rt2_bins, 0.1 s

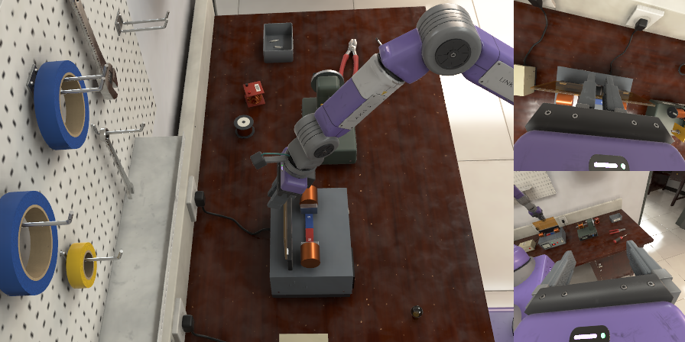R 405 -97 481, 20 92 -33, 98 -20 2, 94. L 20 747 241, 0 40 -91, 100 0 0, 18. Camera -809 678 1408, 61 8 -79, 2 -100 -8

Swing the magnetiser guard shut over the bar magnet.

0 128 128 128 128 128 128 0 128 121 128 128 128 128 215
